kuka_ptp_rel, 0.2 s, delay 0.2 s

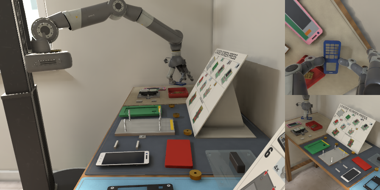R joints -5 69 -9 54 -7 65 -42, 799 18 44, 4 2 -100, 94 35 5, 39, tips 0 -35 158, 30 109 169, 0 27 161, -30 110 169. Torso joints 810. Camera 146 -1203 326, 31 92 -25, 94 -33 -6

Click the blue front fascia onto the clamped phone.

PTP_REL {A1 -0.02, A2 -0.41, A3 -0.01, A4 0.37, A5 -0.04, A6 0.05, A7 -0.04}
GRIP(24.2)
